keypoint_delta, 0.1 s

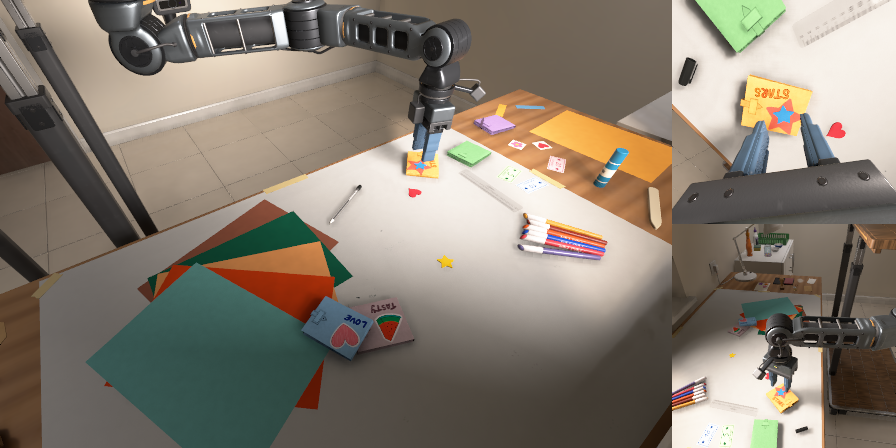R 196 412 654, 0 100 1, 24 1 -97, 41. Camera 468, -1 71 71, 100 2 0

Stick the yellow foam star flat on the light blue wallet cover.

R500500500499499505501500495
